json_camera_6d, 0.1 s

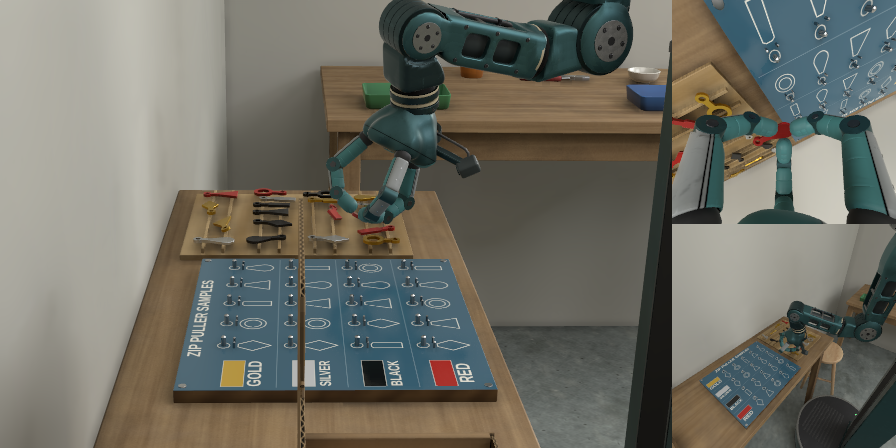R 28 -6 1349, -47 88 8, -64 -28 -72, 17, tips 0 -17 136, 14 8 136, -15 8 137. Base. Camera 1302, 2 -95 -33
{"arm": {"position": [0.028, -0.006, 1.349], "rotation": [0.610, 0.383, -0.694, -0.640, -0.278, -0.716], "gripper": 0.017, "thumb": [0.000, -0.017, 0.136], "index": [0.014, 0.008, 0.136], "middle": [-0.015, 0.008, 0.137]}, "base": [0.000, 0.000, 0.000]}

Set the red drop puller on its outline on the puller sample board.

{"arm": {"position": [0.047, 0.002, 1.332], "rotation": [0.815, 0.392, -0.427, -0.416, -0.115, -0.902], "gripper": 0.002, "thumb": [0.000, -0.016, 0.135], "index": [0.012, 0.006, 0.134], "middle": [-0.012, 0.007, 0.135]}, "base": [0.000, 0.000, 0.000]}
